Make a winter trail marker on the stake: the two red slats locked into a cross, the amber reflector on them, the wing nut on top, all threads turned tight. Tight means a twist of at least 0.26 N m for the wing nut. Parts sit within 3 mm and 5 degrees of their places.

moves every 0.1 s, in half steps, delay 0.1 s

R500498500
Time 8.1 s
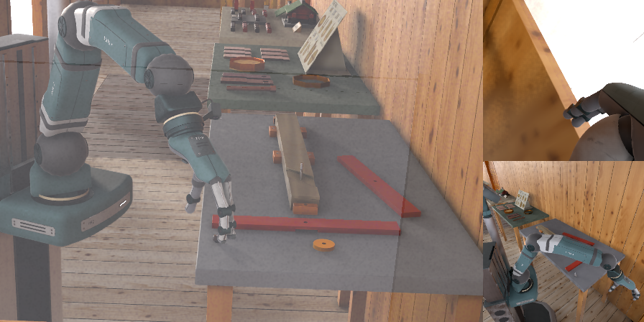C519 R491620534500600500554500416096t515488623i521606624m504606625e424561631

B500500501
B500500505
B500500510
B500500516
B500500521
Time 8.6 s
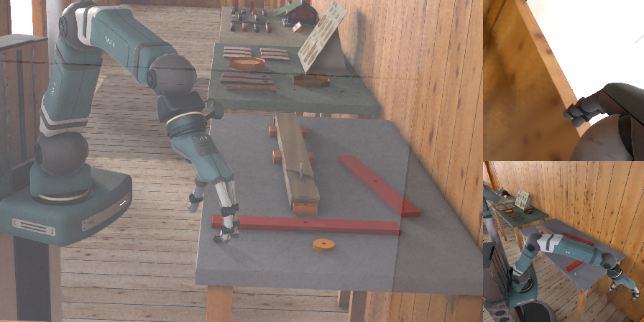C519 R492620535500600500555500417096t515488623i521606624m504606625e425561631

B500500525
B500500529
R502498502 B500500534
B500500539
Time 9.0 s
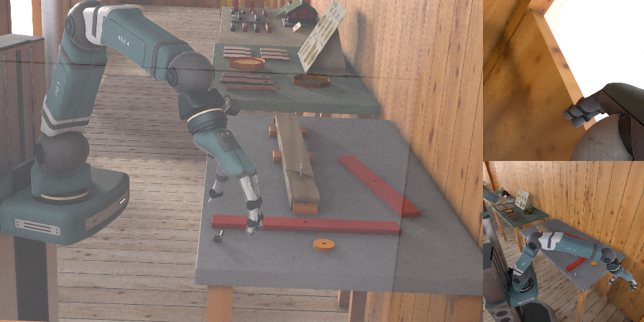C519 R502620543500600500561500421096t515488623i521606624m504606625e427561634

B500500544
B500500547
B500500551
B500500556
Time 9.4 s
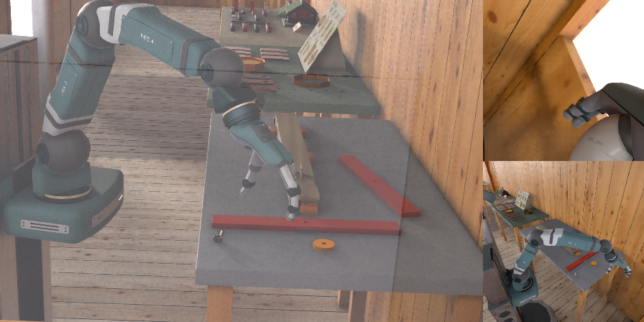C519 R518621559500600500571500430096t515488623i521606624m504606625e432561639

B500500560
B500500563
B500500566
B500500569
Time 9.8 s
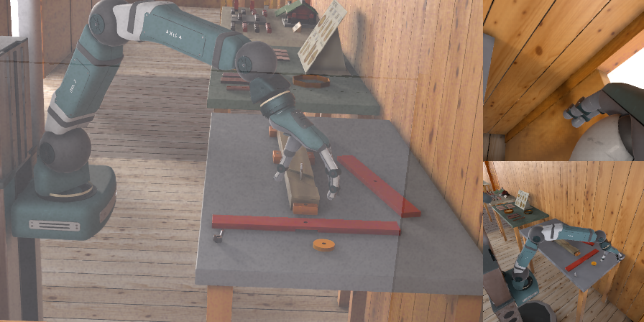C519 R535621584500600500583500444096t515488623i521606624m504606625e436561647

R502498502 B500500572
B500500575
B500500577
B500500579
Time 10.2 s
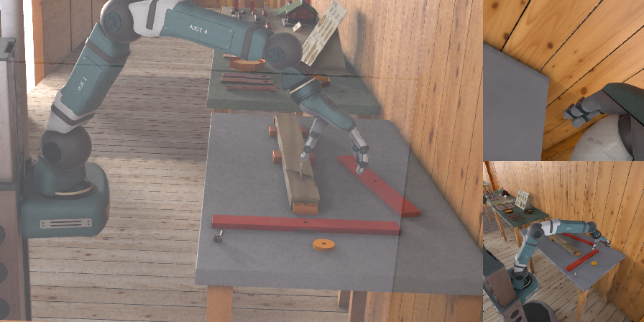C519 R550621618500600500593500463096t515488623i521606624m504606625e440561658

B500500580
B500500583
B500500584
B500500585
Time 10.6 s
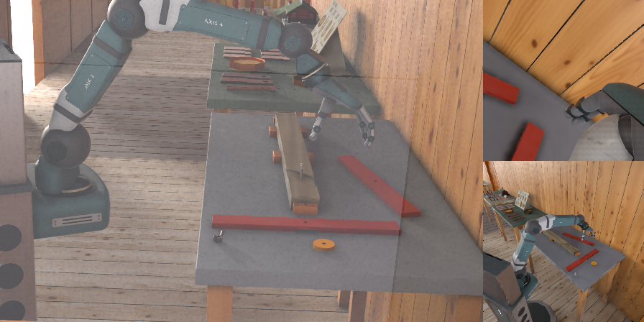C519 R558621659500600500599500487096t515488623i521606624m504606625e441561671

B500500586
B500500586
B500500586
B500500586
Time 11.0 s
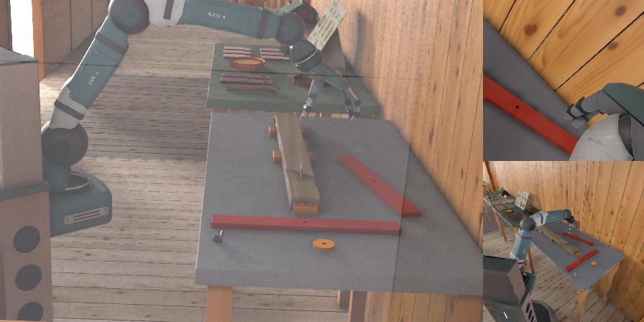C519 R555621703500600500599500513096t515488623i521606624m504606625e439561684

B500500586
B500500586
B500500584
B500500582
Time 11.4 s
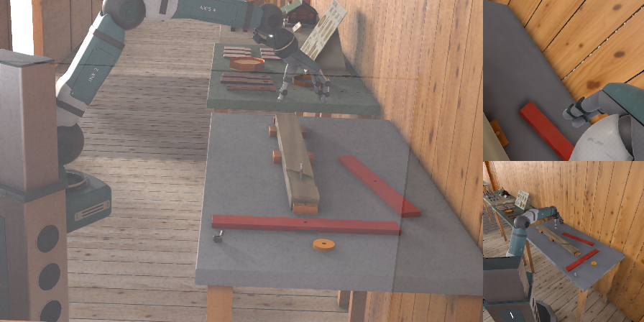C519 R540621744500600500592500538096t515488623i521606624m504606625e434561696

B500500581
B500500579
B500500577
B500500575
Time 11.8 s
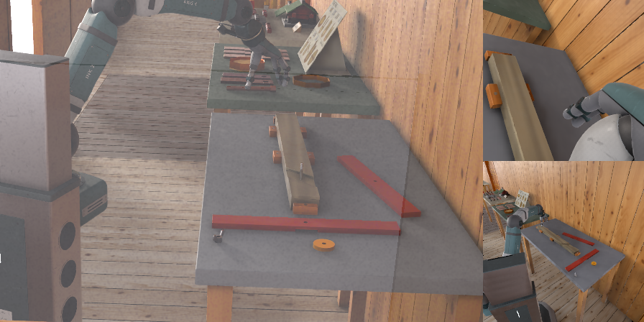C519 R517621779500600500580500560096t515488623i521606624m504606625e425561706

B500500572
B500500569
B500500566
B500500562
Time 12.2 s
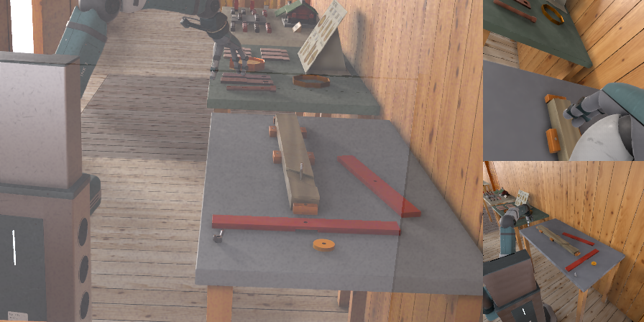C519 R490621805500600500565500576096t515488623i521606624m504606625e416561713

B500500558
B500500555
R500498500 B500500551
B500500547
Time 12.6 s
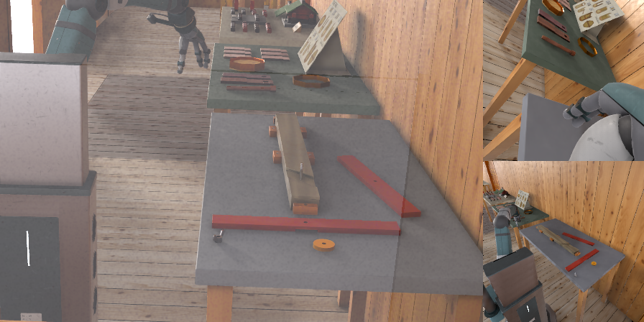C519 R464621821500600500550500587096t515488623i521606624m504606625e408561717

B500500543
R500496500 B500500538
B500500533
R502498500 B500500529
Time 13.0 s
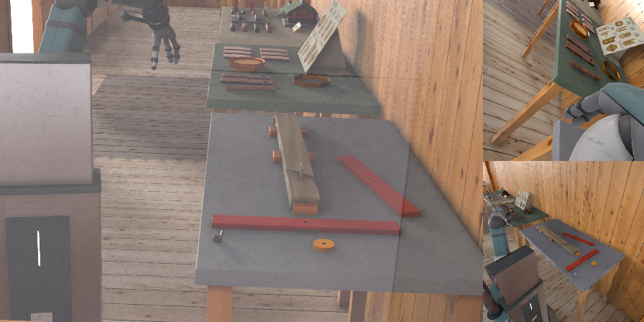C519 R443620829500600500538500592096t515488623i521606624m504606625e401561719

B500500525
B500500519
B500500514
R502498500 B500500509
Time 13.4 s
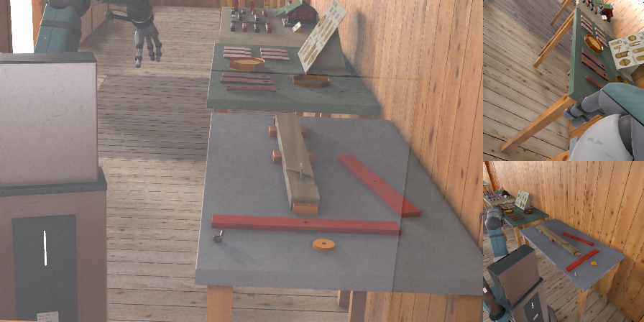C519 R431620833500600500531500595096t515488623i521606624m504606625e397561720

B500500505
R500498500
hold
hold
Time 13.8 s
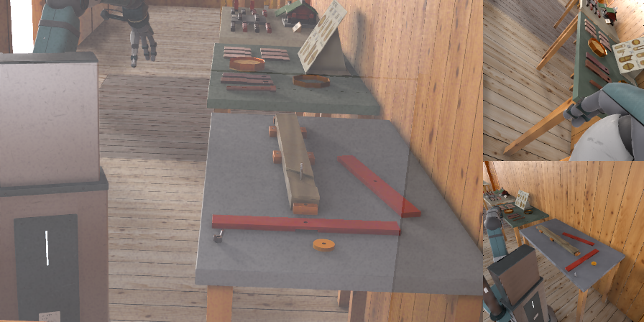C519 R428620833500600500529500596096t515488623i521606624m504606625e397561720

hold
B501500498
B505500492
B509500484
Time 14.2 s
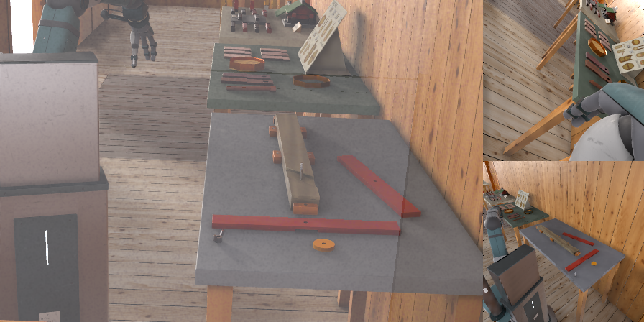C519 R429620833500600500530500595096t515488623i521606624m504606625e397561721

B514500475
R502498500 B518499468
B522499461
B526499456
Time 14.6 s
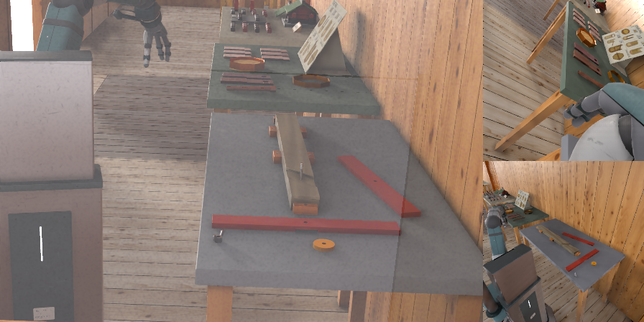C519 R440620836500600500538500593096t515488623i521606624m504606625e399561725

B529499450
R502500502 B533498443
B536498437
R502498500 B539498433
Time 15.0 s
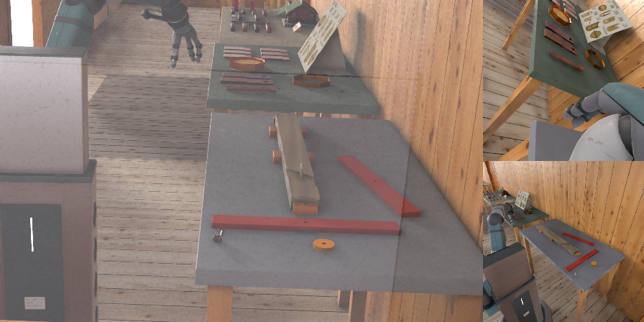C519 R467620839500600500554500584096t515488623i521606624m504606625e406561739

B541497429
B543497425
R502500500 B544497423
B546496421
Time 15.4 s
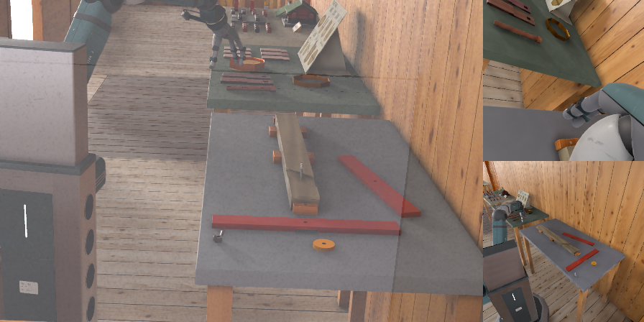C519 R496620836500600500569500572096t515488623i521606624m504606625e415561748

B547496418
B547496419
B547496419
B547496419
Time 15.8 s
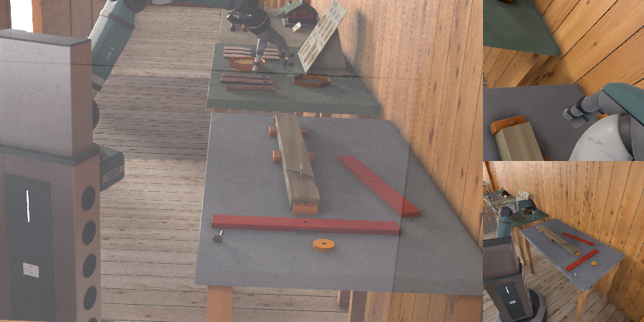C519 R530621824500600500585500552096t515488623i521606624m504606625e430561759

B547496421
B546496423
B543496425
B541497429
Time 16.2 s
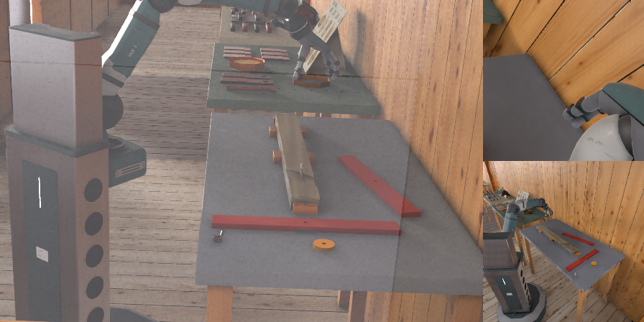C519 R561621805500600500596500530096t515488623i521606624m504606625e447561767

B540497433
B537497437
B534497441
B530498448
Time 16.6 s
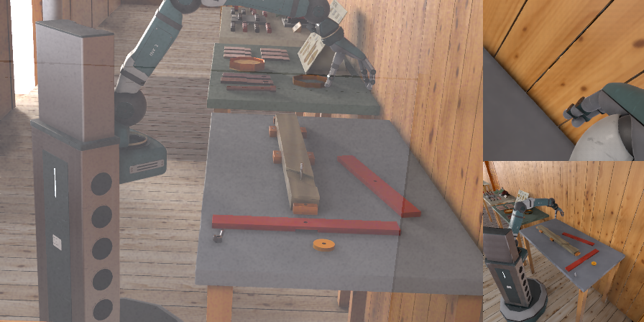C519 R582621784500600500600500509096t515488623i521606624m504606625e463561770

B527498455
B524498461
R500498500 B520498468
B515499475
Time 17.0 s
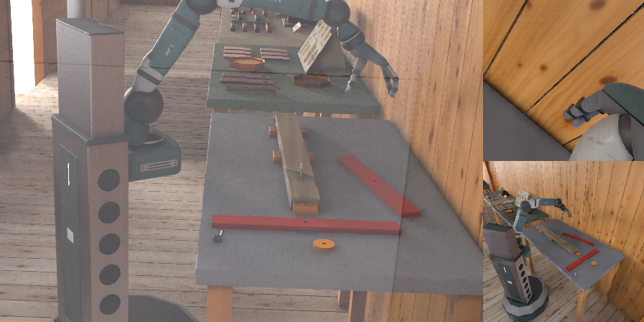C519 R593621767500600500600500495096t515488623i521606624m504606625e475561770

B510499482
R500496500 B506499488
R500496502
hold
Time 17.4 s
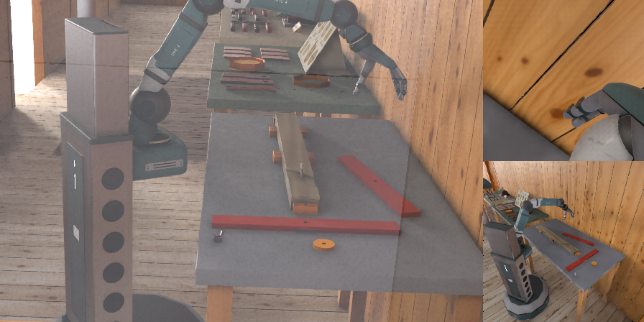C519 R597620762500600500600500491096t515488623i521606624m504606625e480561770

hold
hold
hold
hold
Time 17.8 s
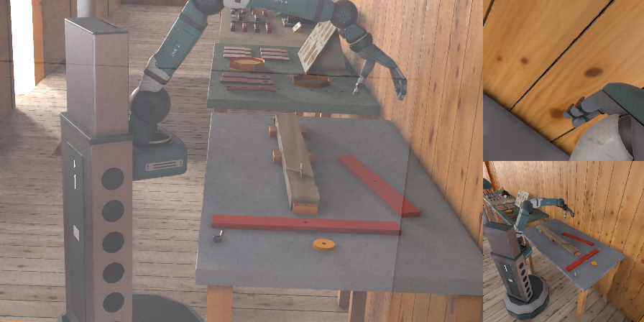C519 R597620762500600500600500491096t515488623i521606624m504606625e480561769

hold
hold
hold
R496512476498500500500t500505501i500495501m500494500 B500500500
R493528452494502500500t500512501i500488501m500488500
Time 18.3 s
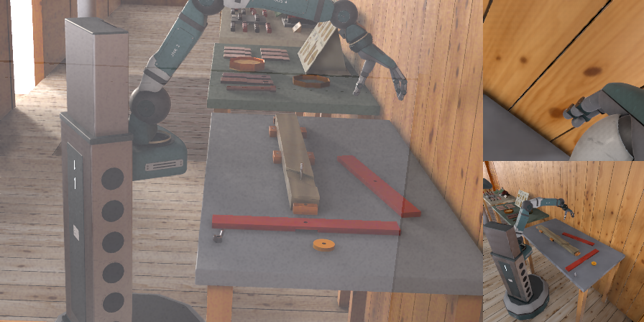C519 R597620761500600500600500491096t515488623i521606624m504606625e480561769

R491540432492502498500t500508501i500491501m500488500
R489548422490502498500t500506500m500495500
R488550416490502500500t500501500
R488552414490502500500t500511501i500493501m500497500
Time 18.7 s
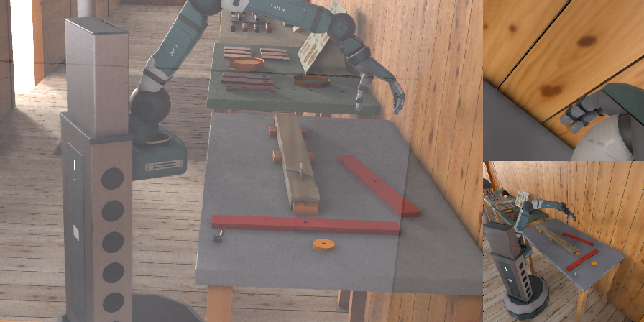C519 R594630746501600493599499489082t515499624i521595626m504595625e480562765

R488550414490502500500t500503500i500497500m500497500
R486550414490502500500t500511501i500494501m500496500
R486554418490502500500t500497499i500501499m500499500
R489556426492502500500
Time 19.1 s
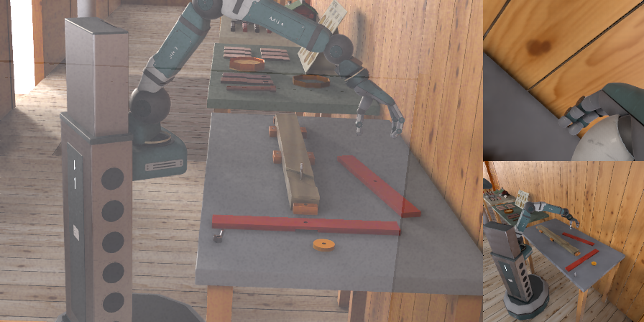C519 R592641730500599487599498488072t515505625i521591626m504592625e482563761

R491554450494502500500m500501500
R495548472
R498528486498500500500
hold
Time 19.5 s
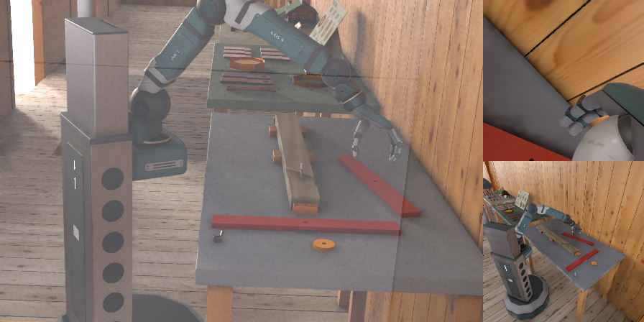C519 R590653719499598483599498486075t515502624i521592625m504592625e485566757

hold
R500498500
hold
R500502498
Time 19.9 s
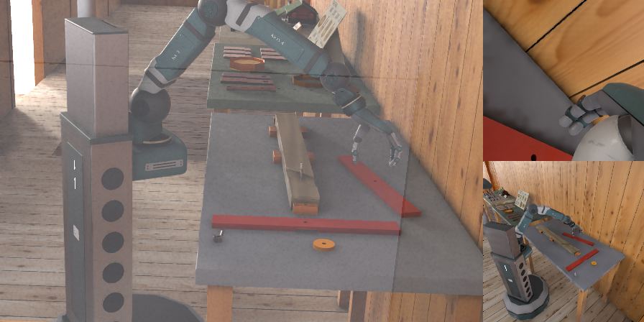C519 R590654718499598482599498487076t515501624i521592625m504592625e485566756

R502506498
R502508496
R502508496
R502508496
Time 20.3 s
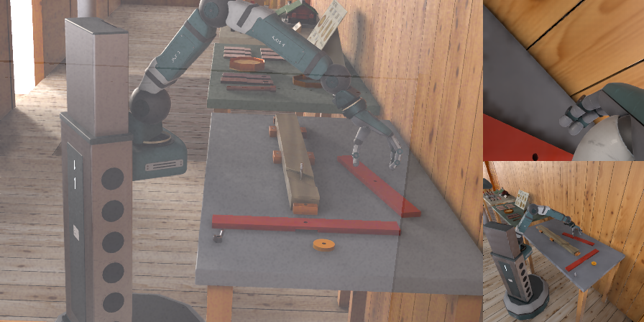C519 R590656717499598482599498486076t515501624i521592625m504592625e486567756

R502508496
R502508496
R500508498
R500508498
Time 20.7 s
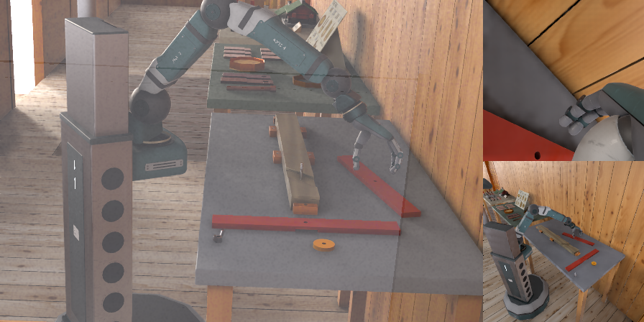C519 R591658716499598482599498486076t515501624i521592625m504592625e487568755

R502508498500502500500
R502508498
R500508498
R500508498
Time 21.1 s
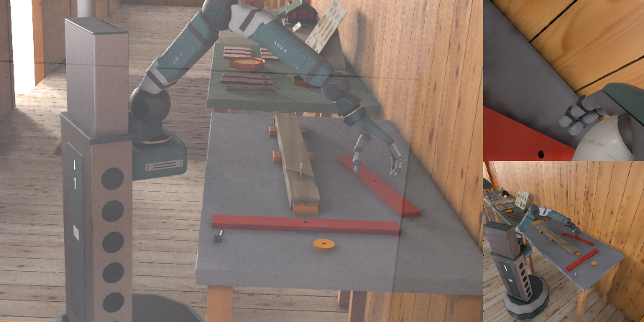C519 R591660716499598482599498486076t515501624i521592625m504592625e488569755

R502508498
R502510500
R500510500
R500508500
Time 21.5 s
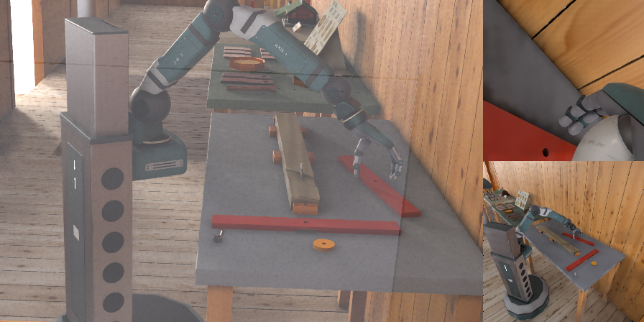C519 R591663716499598482599498486076t515501624i521592625m504592625e489570754

R500508500
R500508500
R500508500
R500510500
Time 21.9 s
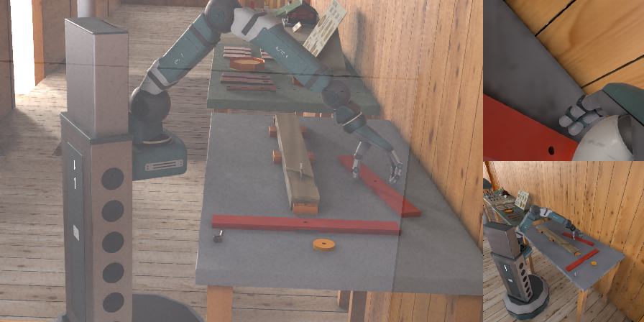C519 R591665716499598482599498486076t515501624i521592625m504592625e490570754

R500510500
R500508500
R500508500
R500510500
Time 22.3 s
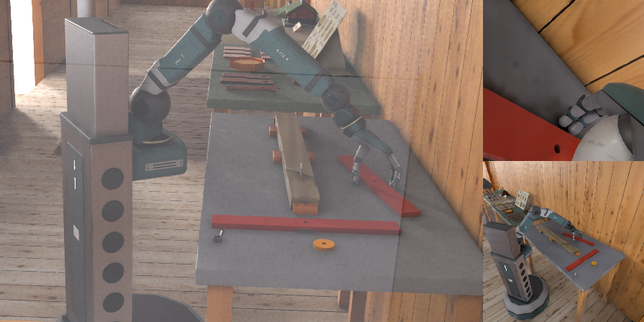C519 R591667716499598482599498486076t515501624i521592625m504592625e491571754

R500498500
hold
Rt500500501
R500498502500500500500
hold
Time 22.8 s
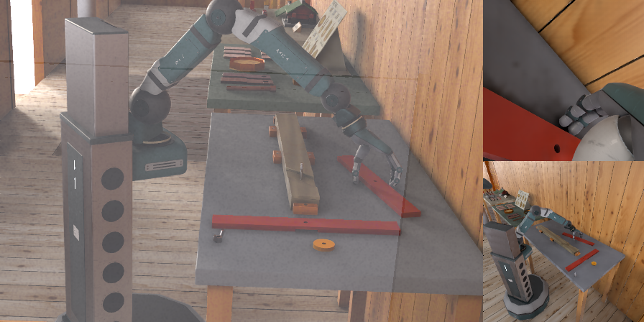C519 R591667716499598482599498486076t515501624i521592625m504592625e491571754

hold
Rt501503500i500494500m500495500
hold
Ri500494500m500495500
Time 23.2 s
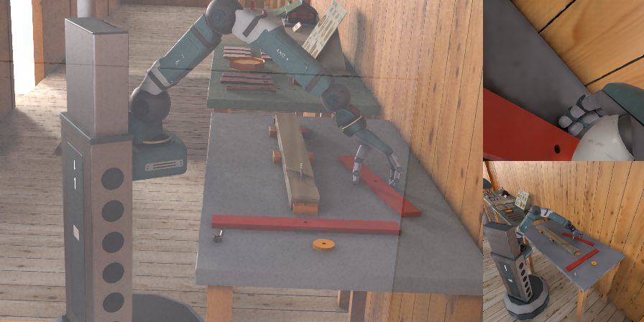C519 R591667716499598482599499486073t515502625i521589625m504590625e491571754

Rt500503500i500494500m500495500
Rt500503500i500494500m500501500
Rt500503500i500494500
Rt500503500i500495500m500502500
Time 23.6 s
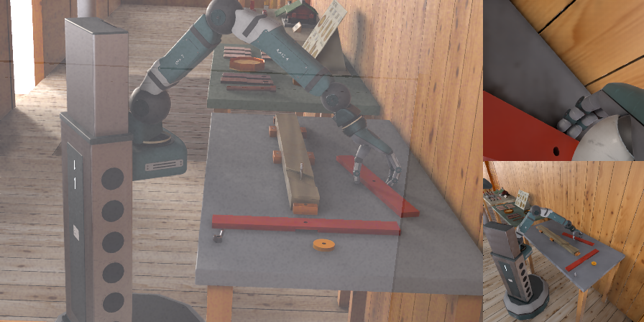C519 R591667716499598482599498486065t515504625i521583625m504587625e491571754

Rt500503500i500495500
Rt500504500i500495500
Ri500495500
Rt501504500i500495500
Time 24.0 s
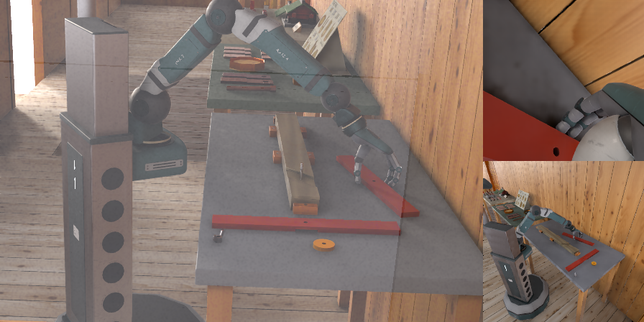C519 R591667716499598482599498486061t514507625i521578625m504588625e491571754

Rt501504500i501500500
Rt501504500i500501500
Rt500504500
Rt500505500
hold
Rt501504500
Rt501504500
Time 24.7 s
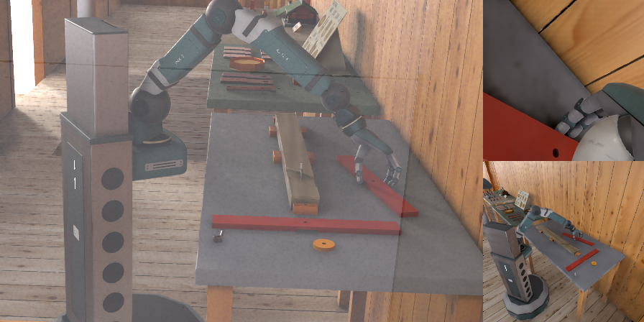C519 R591667716499598482599499486054t515514625i521577625m504588625e491571754

Rt501504500
hold
Ri500498500m500499500
Rt501513498i500491499m500495499
Rt502523496i500485498m500492499
Rt502525495i500483497m500492499
Rt502526494i500480496m500491499
hold
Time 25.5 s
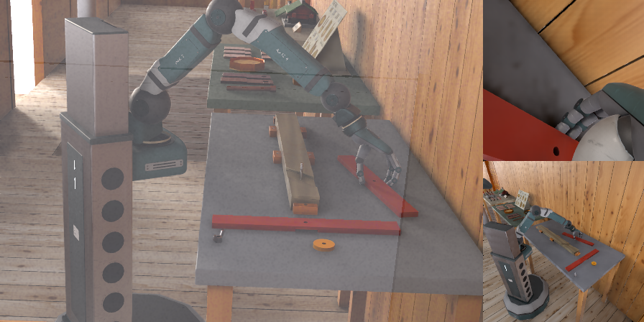C519 R591667716499598482599498486047t515518624i521576625m504584625e491571754

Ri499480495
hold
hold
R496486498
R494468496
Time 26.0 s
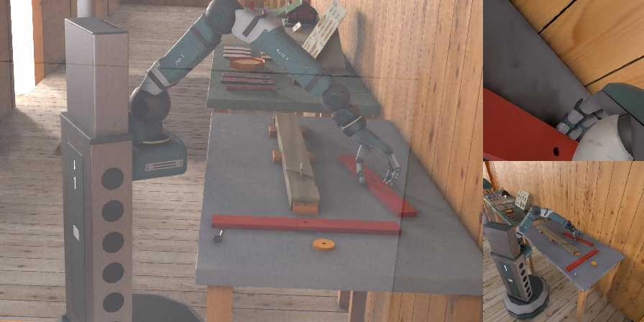C519 R591666716499598482599498486046t515518624i521575625m504583625e490571754

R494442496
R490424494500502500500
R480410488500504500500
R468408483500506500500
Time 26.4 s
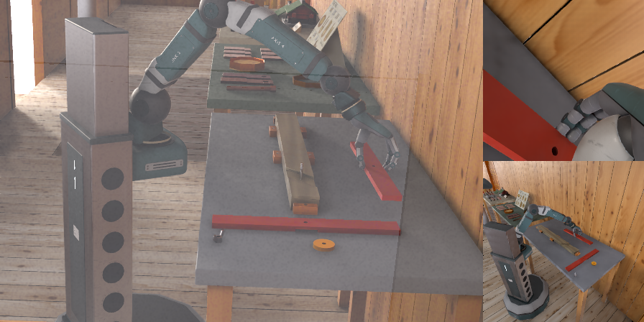C519 R589654715499598482599498485043t514519624i521575625m504579624e486567755

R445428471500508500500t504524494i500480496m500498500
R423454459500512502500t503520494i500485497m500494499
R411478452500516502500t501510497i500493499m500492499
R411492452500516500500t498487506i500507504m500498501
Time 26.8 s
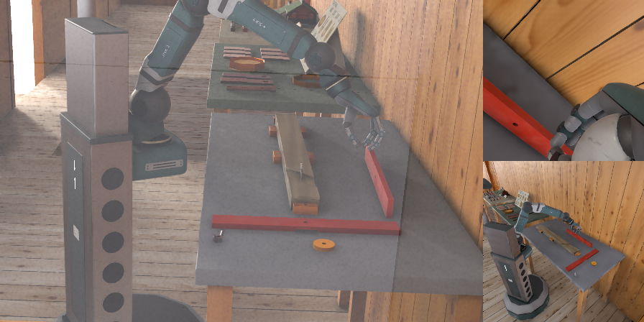C519 R576640708498598482597498477006t517544618i521555621m504574624e474561757

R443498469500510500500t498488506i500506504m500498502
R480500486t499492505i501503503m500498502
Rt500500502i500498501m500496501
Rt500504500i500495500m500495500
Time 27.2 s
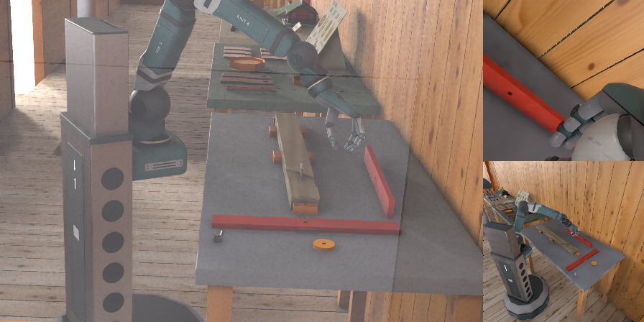C519 R566641703497598482596498471017t515533624i521560625m504570625e467557758

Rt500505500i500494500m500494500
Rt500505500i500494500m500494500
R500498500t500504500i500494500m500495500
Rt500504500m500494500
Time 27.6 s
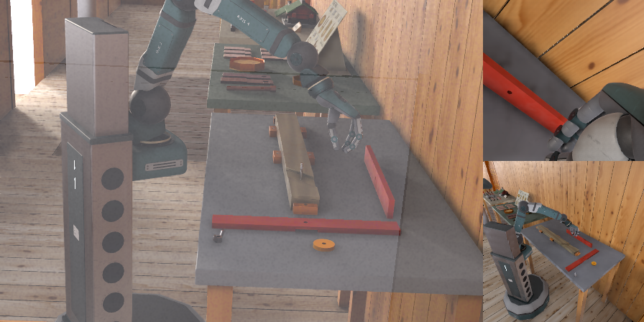C519 R566641703496598482596498471005t515539625i521554626m504563626e467558758

Rt500501500i500500499
R514506508498496500500t500486500i500515500m500507500
R534516517498492500500
R554526525496486500500i500513500
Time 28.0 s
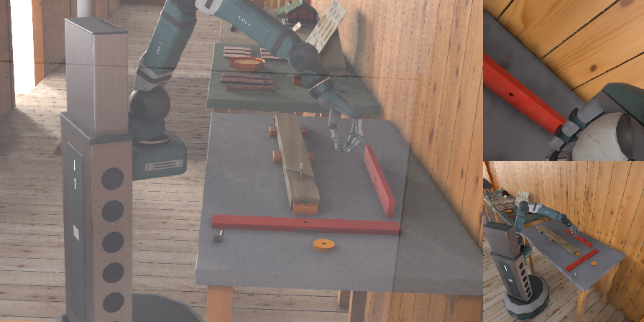C519 R568642704497598482596498473012t515534625i521559626m504563626e468558758

R569532533494484498500
R573534535494482498500
R573536537494484498500
R563530533496486498500
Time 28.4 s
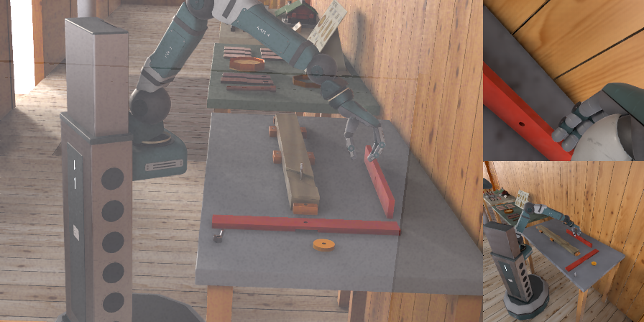C519 R582649710500597478599497485027t515526625i521568626m504567626e478562756

R551524527496488498500
R530514517
hold
hold
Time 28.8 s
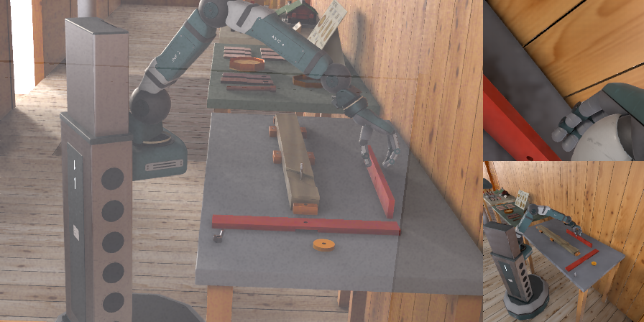C519 R592654714502597476600496492027t515526625i521568626m504568626e486567755

R500496502
hold
hold
R500496500
R502496500
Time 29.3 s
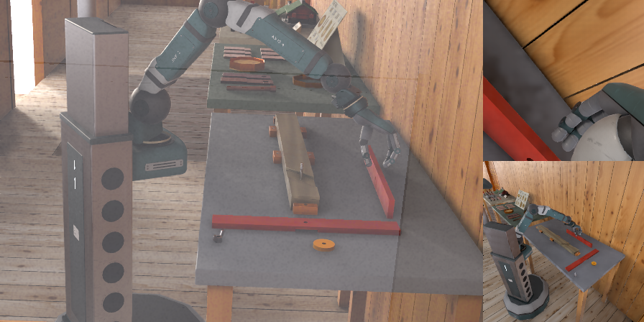C519 R592654715502597476600496492027t515526625i521568626m504568626e486567755

hold
hold
R498510500
R498524500500500502500
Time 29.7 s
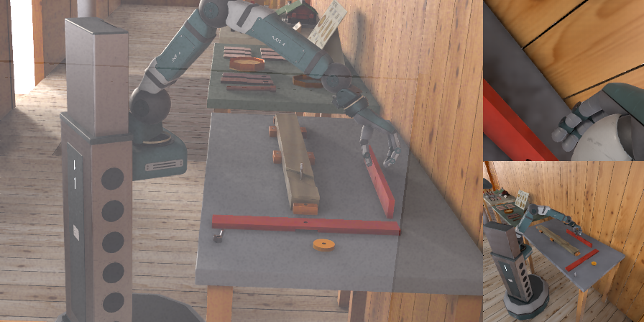C519 R592654715502597476600496492027t515526625i521568626m504568626e486567755

R498530500502500504500
R494526500
R488514500
R486502500500502500500
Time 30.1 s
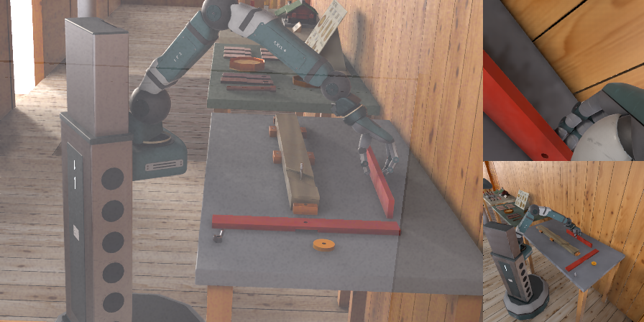C519 R590660715500597476600498492027t515526625i521568626m504568626e488568755

R486496500
R486498500
R486496500
R486496500
